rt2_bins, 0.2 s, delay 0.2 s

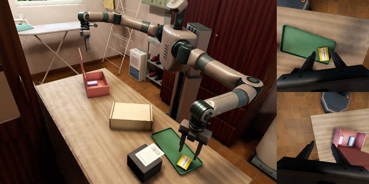R 701 -209 203, -3 17 -99, -15 97 17, 75. L 244 764 61, 0 0 -100, -67 75 0, 63. Base. Camera 634 1255 767, -21 -81 -55, -98 21 6

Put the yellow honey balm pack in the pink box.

0 128 128 128 128 128 128 106 128 128 114 128 128 128 129 128 128 128
